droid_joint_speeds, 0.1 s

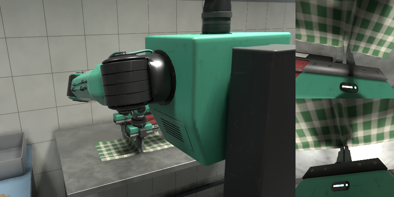R joints 66 18 -92 96 66 -83 84, 503 2 27, -1 0 -100, -6 -100 1, 2. L joints 79 3 -106 54 90 -70 -132, 692 -10 29, 0 0 -100, 7 100 0, 11. Torso joints 749. Base. Camera -440 480 567, 84 -47 -27, -49 -87 -3

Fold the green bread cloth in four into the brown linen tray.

[0.00, 0.00, 0.00, 0.00, 0.00, 0.00, 0.00, 0.87, 0.00, 0.00, 0.00, 0.00, 0.00, 0.00, 0.00, 0.77, 0.000, 0.000, 0.000, 0.00]
